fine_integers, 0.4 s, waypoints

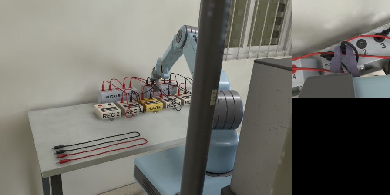R 818 -245 121, 77 -16 -62, -21 -98 -1, 9. Base. Camera -409 529 519, 81 -48 -33, -50 -87 5
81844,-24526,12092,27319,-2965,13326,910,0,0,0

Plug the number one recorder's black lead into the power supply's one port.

81824,-24525,10789,27357,-2971,13272,7,-8,-18,-1
